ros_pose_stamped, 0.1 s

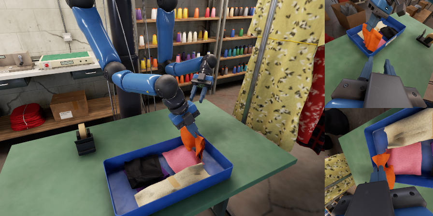R 629 66 134, 15 46 -87, -1 -88 -47, 3. L 459 182 178, 50 -64 -58, -79 -62 0, 34. Base. Camera 1075 -268 548, -80 36 -49, 41 91 -1
right_pose: {position: {x: 0.6294, y: 0.0660, z: 0.1341}, orientation: {x: -0.968, y: 0.025, z: -0.073, w: 0.240}}
right_gripper: {position: 0.0030}
left_pose: {position: {x: 0.4590, y: 0.1821, z: 0.1777}, orientation: {x: 0.800, y: -0.390, z: 0.410, w: 0.200}}
left_gripper: {position: 0.0343}
base: {forward: 0.0000, left: 0.0000, turn_left: 0.000}

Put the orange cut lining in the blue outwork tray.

right_pose: {position: {x: 0.6291, y: 0.0549, z: 0.1257}, orientation: {x: -0.967, y: 0.021, z: -0.072, w: 0.245}}
right_gripper: {position: 0.0034}
left_pose: {position: {x: 0.4591, y: 0.1821, z: 0.1777}, orientation: {x: 0.800, y: -0.390, z: 0.409, w: 0.200}}
